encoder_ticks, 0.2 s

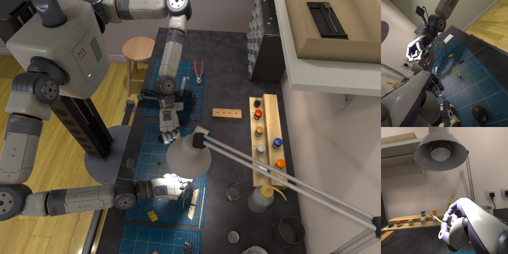R joints 9 69 -27 105 38 6 72, 577 -302 170, 48 72 -50, 84 -22 49, 0, tips 18 38 106, 19 51 108, 7 45 63, -10 42 56, -22 42 51. L joints 97 11 -121 105 41 -24 55, 451 -131 87, 13 -11 -99, -26 95 -14, 15, tips 17 -26 107, 17 -68 108, 6 -43 74, -10 -40 66, -21 -39 60. Torso joints 660. Base. Camera 657 -608 958, -12 53 -84, 97 23 0
2146,2836,1736,3241,2486,2117,2868,0,18,38,106,19,51,108,7,45,63,-10,42,56,-22,42,51,3148,2169,669,3243,2519,1780,2674,15,17,-26,107,17,-68,108,6,-43,74,-10,-40,66,-21,-39,60,660,0,0,2048

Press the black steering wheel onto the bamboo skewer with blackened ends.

2104,2734,1806,3196,2473,2184,2876,0,18,44,103,20,46,104,7,44,62,-11,43,56,-21,41,51,3137,2078,670,3158,2644,1798,2601,15,17,-25,106,17,-68,108,7,-43,74,-10,-41,66,-21,-39,59,663,0,0,2048
